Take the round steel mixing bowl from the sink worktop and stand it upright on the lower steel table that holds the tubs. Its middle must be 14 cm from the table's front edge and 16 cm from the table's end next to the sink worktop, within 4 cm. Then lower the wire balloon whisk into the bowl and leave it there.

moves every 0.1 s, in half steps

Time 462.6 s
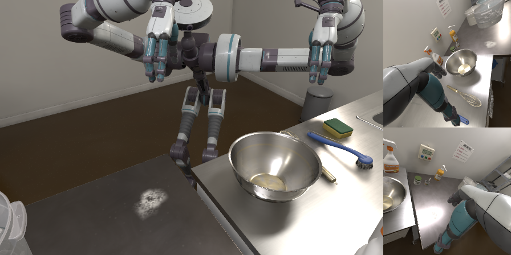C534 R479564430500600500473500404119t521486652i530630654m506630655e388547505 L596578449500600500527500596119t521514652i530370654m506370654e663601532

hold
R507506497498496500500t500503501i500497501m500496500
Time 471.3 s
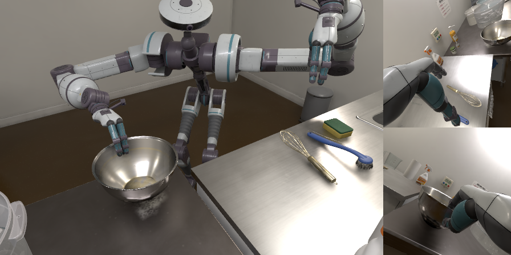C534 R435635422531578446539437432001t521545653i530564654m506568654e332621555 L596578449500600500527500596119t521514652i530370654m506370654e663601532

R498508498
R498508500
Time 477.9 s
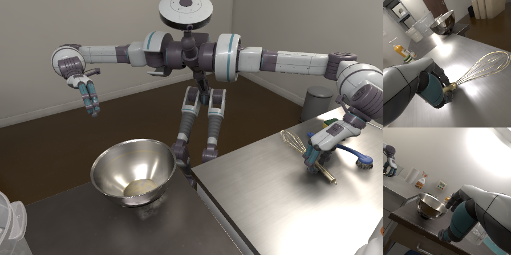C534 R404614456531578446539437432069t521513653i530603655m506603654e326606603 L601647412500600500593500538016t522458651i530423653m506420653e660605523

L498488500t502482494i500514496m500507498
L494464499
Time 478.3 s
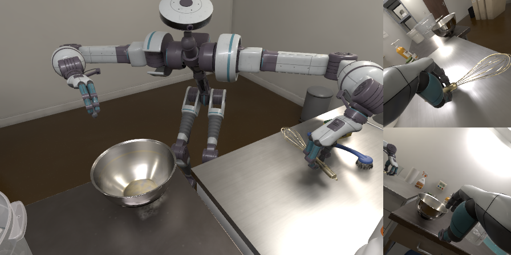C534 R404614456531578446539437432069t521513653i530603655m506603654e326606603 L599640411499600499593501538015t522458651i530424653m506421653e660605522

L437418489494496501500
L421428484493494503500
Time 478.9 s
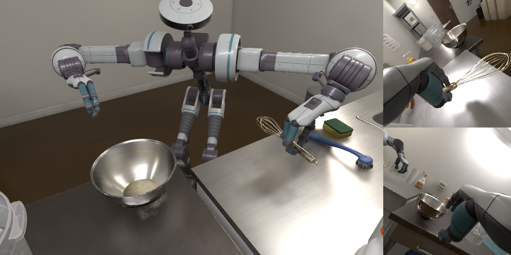C534 R404614456531578446539437432069t521513653i530603655m506603654e326606603 L573621405496599490590508543014t522458651i529424653m506421653e655600511

L398468481487494506500
L396470480487494506500
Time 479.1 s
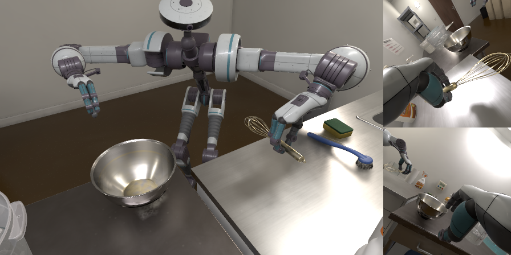C534 R404614456531578446539437432069t521513653i530603655m506603654e326606603 L563618403495599485589511544014t522458651i529424653m506421653e653598507

L396472479485494504500e473486453
L396474479485494504500e469488451
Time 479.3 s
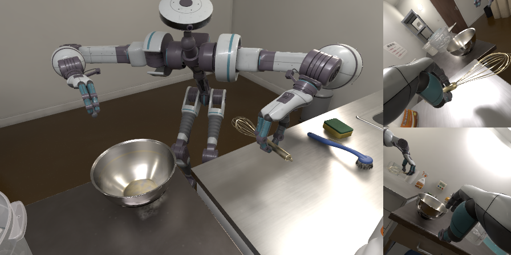C534 R404614456531578446539437432069t521513653i530603655m506603654e326606603 L552615400494598481588514546014t522458651i529424653m506421653e650596501

L396476479485494506500e467488451
L396476479485494506500
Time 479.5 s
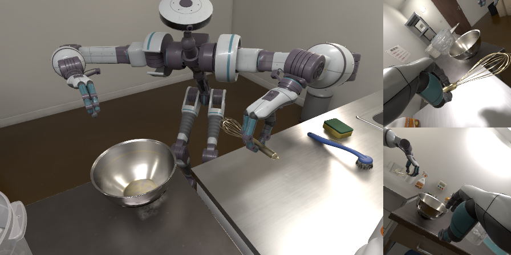C534 R404614456531578446539437432069t521513653i530603655m506603654e326607603 L541612398493597476586518547014t522458651i529424653m506421653e646595496

L396478480483494506500
L396478480483494504500
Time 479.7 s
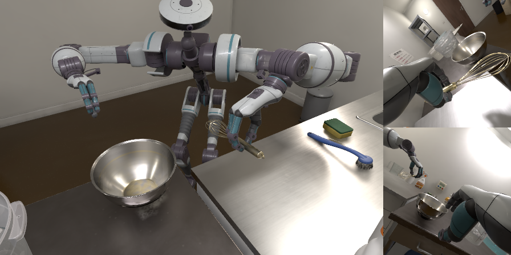C534 R404614456531578446539437432069t521513653i530603655m506603654e326606603 L530609395492595470585522548014t522458651i529424653m506421653e642592491

L396478480483494504500e451478446
L394476478483494504500e446480443
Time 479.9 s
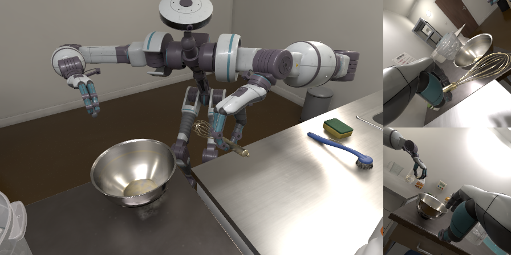C534 R404614456531578446539437432069t521513653i530603655m506603654e326606603 L519607393492593465584525548014t522458651i529424653m506421653e637590485

L394480478483494504500e442484443
L396480479484494502500e434480442
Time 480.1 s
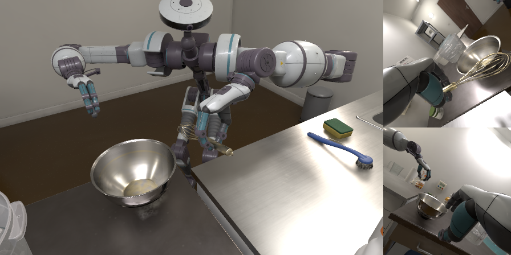C534 R404614456531578446539437432069t521513653i530603655m506603654e326606603 L508604391492591460582529549014t522458651i529424653m506421653e630588479

L394482478484494502500e432480443
L394482478484494502500t503480493i500515495e427480445
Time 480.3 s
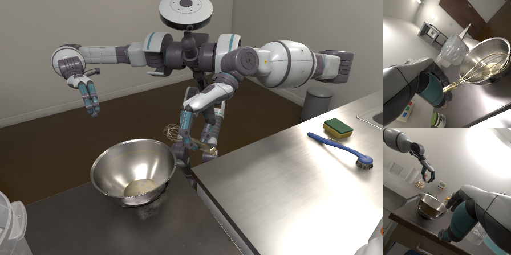C534 R404614456531578446539437432069t521513653i530603655m506603654e326606603 L497602388493589455581531549014t522458651i529424653m506421653e623585472

L392490478482496501500e423484446
L392498478482496499500e419488448
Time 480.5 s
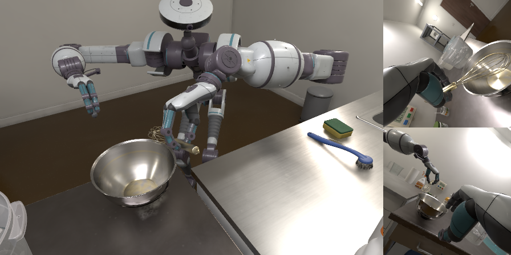C534 R404614456531578446539437432069t521513653i530603655m506603654e326606603 L486601386493586450580534549014t522458651i530424653m506421653e615583467

L396512479484496500500e417498449
L406532482486496500500e424512454
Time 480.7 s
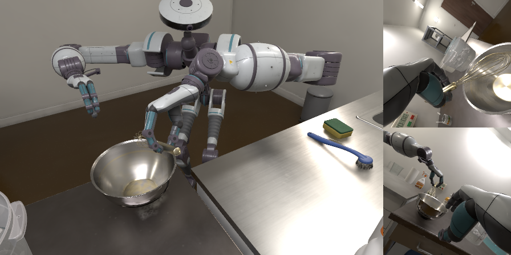C534 R404614456531578446539437432069t521513653i530603655m506603654e326607603 L475601383494584445580537548014t522458651i530424653m506421653e606582461

L429550485488496498500
L463552490
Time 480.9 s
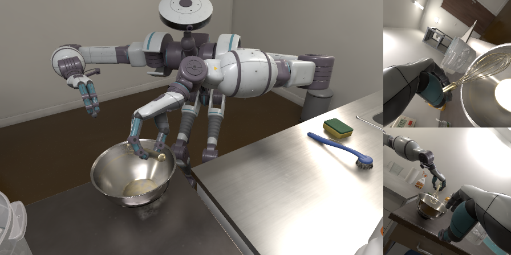C534 R404614456531578446539437432069t521513653i530603655m506603654e326606603 L466606381496581442579538548014t522458651i530424653m506421653e599584457

L488540496
L500518498498500502500
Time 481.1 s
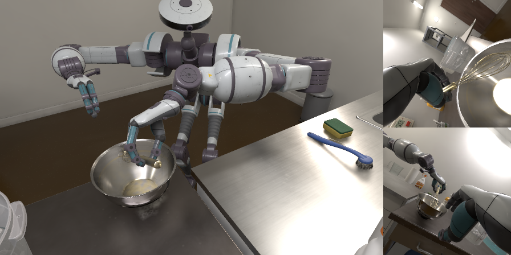C534 R404614456531578446539437432069t521513653i530603655m506603654e326606603 L464610381496581441579538548014t522458651i530424653m506421653e598586456

hold
hold
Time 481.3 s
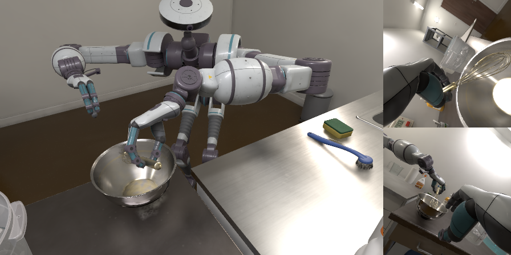C534 R404614456531578446539437432069t521513653i530603655m506603654e326606603 L465611381496580441579539547014t522458651i530424653m506421653e598586456

L500500500
L502514500
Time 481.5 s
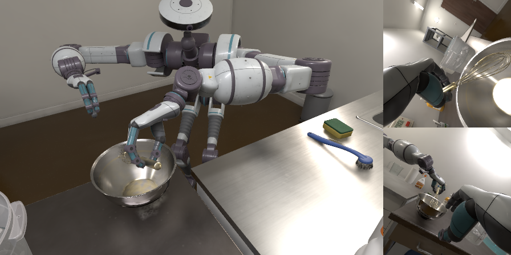C534 R404614456531578446539437432069t521513653i530603655m506603654e326606603 L464611381496580441579539547014t522458651i530424653m506421653e598586456

L502536500502498502500
L502554500501498504500e503536496
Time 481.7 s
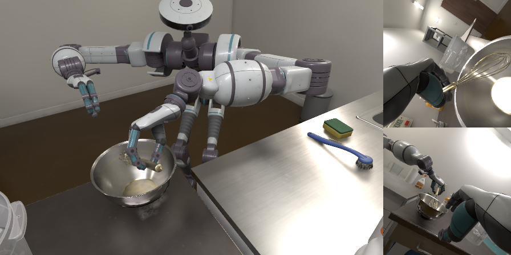C534 R404614456531578446539437432069t521513653i530603655m506603654e326606603 L465614381496581441579539548014t522458651i530424653m506421653e598588456

L500558498501498504500
L500554498502498502500
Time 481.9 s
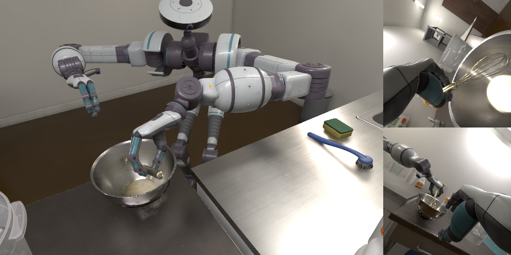C534 R404614456531578446539437432069t521513653i530603655m506603654e326606603 L465620381495581441578540549014t522458651i530424653m506421653e599592456

L500542500
L500530502
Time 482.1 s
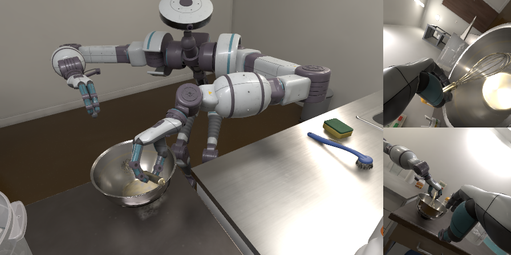C534 R404614456531578446539437432069t521513653i530603655m506603654e326606603 L465625380495581442577540549014t522458651i530424653m506421653e599594456

L500524502
L500516500
